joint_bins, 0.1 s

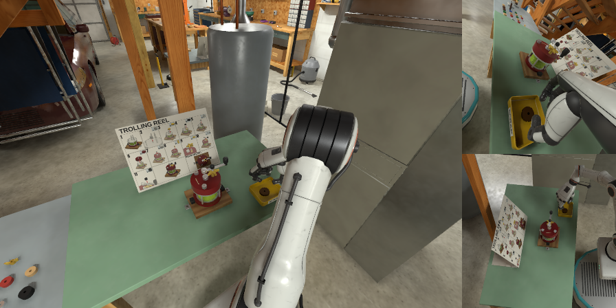R joints 60 26 99 14 85 -150, 419 -356 70, 2 2 -100, 68 73 3, 25, tips 24 34 155, 24 98 157, 9 63 97, -14 58 87, -31 57 78. Torso joints 444. Base. Camera 12 107 722, 64 -43 -63, -56 -83 0

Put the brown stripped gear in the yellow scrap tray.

130 121 128 123 137 128 59 126 124 134 126 133 134 128 128 129 128 129 130 127 129 128 128 128 128 128
